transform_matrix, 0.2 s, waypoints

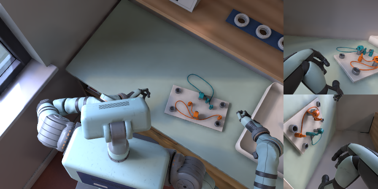R 372 -453 166, 66 -23 -71, 39 92 7, 25, tips 13 13 91, 14 65 92, 6 37 62. L 344 -28 77, -9 -78 -62, -99 11 0, 25, tips 13 -13 90, 13 -65 91, 6 -36 62. Base. Camera -49 -103 1342, 32 8 -95, 27 -96 1
right matrix: -0.639 0.388 0.664 0.372 0.322 0.919 -0.226 -0.453 -0.698 0.070 -0.713 0.166; gripper: 0.025; thumb: 0.013 0.013 0.091; index: 0.014 0.065 0.092; middle: 0.006 0.037 0.062
left matrix: -0.064 -0.994 -0.087 0.344 -0.614 0.108 -0.782 -0.028 0.787 0.003 -0.617 0.077; gripper: 0.025; thumb: 0.013 -0.013 0.090; index: 0.013 -0.065 0.091; middle: 0.006 -0.036 0.062
base: 0.000 0.000 0.000

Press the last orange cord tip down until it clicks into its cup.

done
